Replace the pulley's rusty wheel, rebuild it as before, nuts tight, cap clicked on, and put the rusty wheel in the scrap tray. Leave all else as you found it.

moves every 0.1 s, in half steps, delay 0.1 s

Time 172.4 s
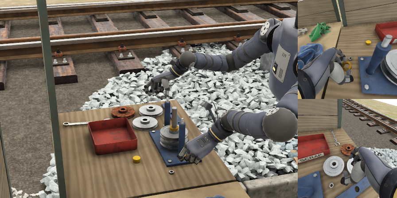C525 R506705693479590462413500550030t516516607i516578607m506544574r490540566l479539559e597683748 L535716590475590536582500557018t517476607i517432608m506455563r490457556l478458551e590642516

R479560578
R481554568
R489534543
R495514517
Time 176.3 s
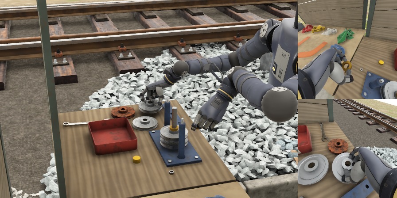C525 R501720709479590462413500550020t516523608i518573608m506544565r490541558l479540552e605682753 L541679582462590522550500587018t517476607i517432608m506455563r490457556l478458551e589627517

hold
R502494501
hold
hold
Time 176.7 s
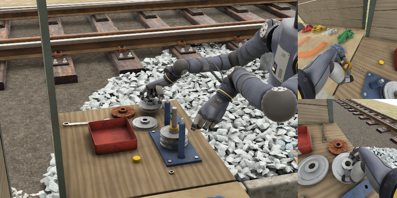C525 R500719710478590462413500550021t516523608i518573608m506545563r490542556l478541551e605681754 L541680583462590522550500587018t517476607i517432608m506455563r490457556l478458551e589627517

hold
R503492499
hold
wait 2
R510468480
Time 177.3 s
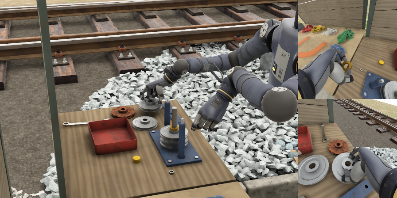C525 R501719709478590462413500550021t516523608i518573608m506545563r490542556l478541551e605681753 L541680582462590522550500587018t517476607i517432608m506455563r490457556l478458551e589627517

R515442458
R519422443
R522416435
R521414433e460496482
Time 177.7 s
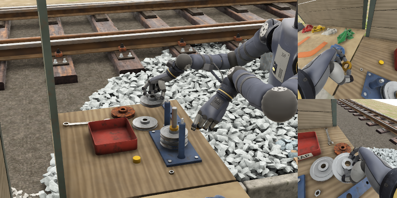C525 R504707700478590462414500550021t516523608i518573608m506545563r490542556l478541551e602681752 L541680582462590522550500587018t517476607i517432608m506455563r490457556l478458551e589627517

R520416435e453494477
R520416435e447496470
R522418434e442496462
R523422427e439496454
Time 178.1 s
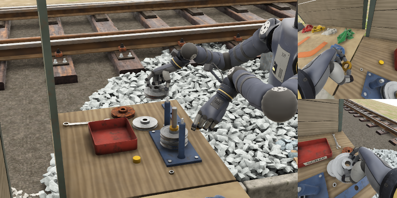C525 R508690686478590462414500550021t516523608i518573608m506545563r490542556l478541551e592681747 L541680582462590522550500587018t517476607i517432608m506455563r490457556l478458551e589627517

R526434420e436496444
R527450412t506533481r500501499l500501499e440500435
R529466406e446504426 L503498499
R531480402e453506423
